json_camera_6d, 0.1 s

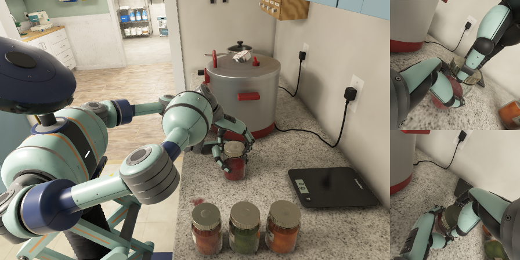R 130 57 826, 8 84 53, 99 -2 -12, 61, tips 11 9 124, 22 85 125, 5 86 125, -13 80 122. L 143 120 848, 58 70 -43, -80 37 -47, 63, tips 16 -9 124, 22 -86 125, 5 -88 125, -12 -90 121. Camera 1513, -8 -85 -53
{"right": {"position": [0.130, 0.057, 0.826], "rotation": [0.089, -0.538, 0.838, 0.993, -0.020, -0.119], "gripper": 0.061, "thumb": [0.011, 0.009, 0.124], "index": [0.022, 0.085, 0.125], "middle": [0.005, 0.086, 0.125], "ring": [-0.013, 0.080, 0.122]}, "left": {"position": [0.143, 0.120, 0.848], "rotation": [0.171, -0.613, -0.772, -0.799, 0.372, -0.473], "gripper": 0.063, "thumb": [0.016, -0.009, 0.124], "index": [0.022, -0.086, 0.125], "middle": [0.005, -0.088, 0.125], "ring": [-0.012, -0.090, 0.121]}}

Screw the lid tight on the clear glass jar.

{"right": {"position": [0.131, 0.057, 0.826], "rotation": [0.218, -0.532, 0.818, 0.972, 0.043, -0.231], "gripper": 0.047, "thumb": [0.021, 0.050, 0.114], "index": [0.021, 0.061, 0.122], "middle": [0.004, 0.072, 0.122], "ring": [-0.012, 0.075, 0.121]}, "left": {"position": [0.143, 0.123, 0.850], "rotation": [0.177, -0.613, -0.770, -0.796, 0.371, -0.478], "gripper": 0.048, "thumb": [0.016, -0.049, 0.115], "index": [0.020, -0.062, 0.122], "middle": [0.005, -0.073, 0.122], "ring": [-0.012, -0.082, 0.121]}}
